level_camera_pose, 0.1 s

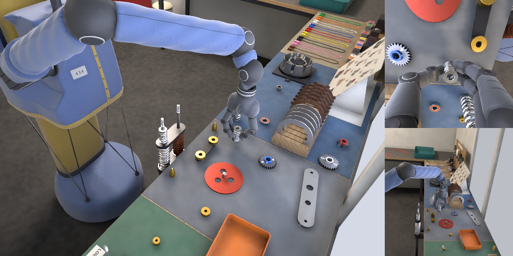R 192 725 762, -1 100 0, -83 -1 56, 17, tips 0 -21 176, 15 18 178, -15 19 178. Base. Camera 782, 2 68 73, 100 -3 0
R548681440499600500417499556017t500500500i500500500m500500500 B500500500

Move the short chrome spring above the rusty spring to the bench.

R548683441500600500417500556002t500511496i500491496m500492497
